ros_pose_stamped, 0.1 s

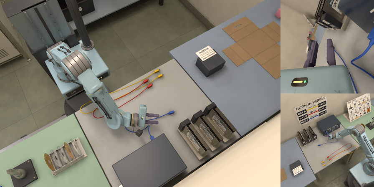R 665 232 966, 56 82 -13, 53 -47 -71, 24. Base. Camera 944 3 1981, -40 22 -89, 54 84 -3
pose: {position: {x: 0.6649, y: 0.2321, z: 0.9658}, orientation: {x: -0.749, y: -0.067, z: -0.418, w: 0.510}}
gripper: {position: 0.0239}
base: {forward: 0.0000, left: 0.0000, turn_left: 0.000}

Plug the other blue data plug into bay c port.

pose: {position: {x: 0.6601, y: 0.2490, z: 0.9628}, orientation: {x: -0.754, y: -0.141, z: -0.420, w: 0.485}}
gripper: {position: 0.0244}
